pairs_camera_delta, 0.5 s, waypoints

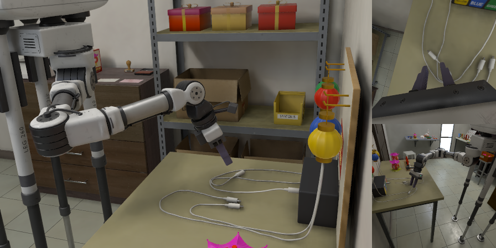R 115 97 1122, 47 81 36, 15 33 -93, 30. Base. Camera 1341, -5 -94 -34

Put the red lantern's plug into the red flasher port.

position x=+40 y=+44 z=+22 rotation rx=-0.3 ry=-10.5 rz=-4.0 grip=-3 | base forward=+0 left=+0 turn_left=+0.0
